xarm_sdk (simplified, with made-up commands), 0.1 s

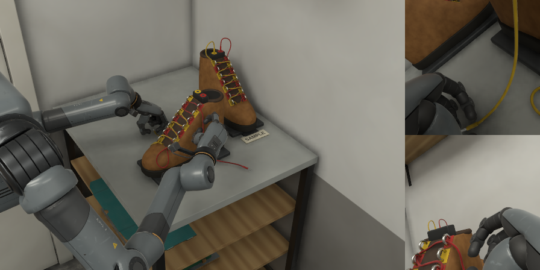R 618 -48 163, 34 88 -33, 84 -12 53, 4, tips 17 32 108, 25 60 109, 6 44 75, -13 40 67. L 601 207 7, -1 0 -100, -100 7 1, 6, tips 17 -30 107, 25 -62 109, 6 -44 74, -13 -40 67. Base. Camera -100 -944 951, 51 64 -58, 78 -62 0
right.set_servo_cartesian([617.7, -48.4, 163.2, 122.2, -51.6, 132.8])
right.set_gripper_position(31)
right.move_thumb(17.5, 32.0, 107.8)
right.move_index(25.1, 60.1, 108.8)
right.move_middle(5.6, 44.0, 74.9)
right.move_ring(-13.1, 40.2, 66.9)
left.set_servo_cartesian([601.0, 206.6, 6.6, 179.5, -0.2, -93.8])
left.set_gripper_position(54)
left.move_thumb(16.8, -30.5, 107.2)
left.move_index(25.3, -62.2, 109.0)
left.move_middle(5.6, -44.0, 74.4)
left.move_ring(-13.1, -40.4, 66.7)
base.move(0.0, 0.0, 0.0)

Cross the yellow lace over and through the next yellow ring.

right.set_servo_cartesian([617.8, -48.7, 163.2, 122.2, -51.6, 132.8])
right.set_gripper_position(32)
right.move_thumb(17.4, 32.0, 107.9)
right.move_index(25.0, 60.1, 108.8)
right.move_middle(5.6, 43.3, 74.3)
right.move_ring(-13.2, 40.2, 67.1)
left.set_servo_cartesian([603.2, 205.6, 7.4, 179.5, -0.2, -86.3])
left.set_gripper_position(57)
left.move_thumb(16.9, -30.0, 107.2)
left.move_index(25.4, -62.6, 109.1)
left.move_middle(5.6, -44.0, 74.2)
left.move_ring(-13.2, -40.4, 66.1)
base.move(-0.1, 0.0, 0.0)
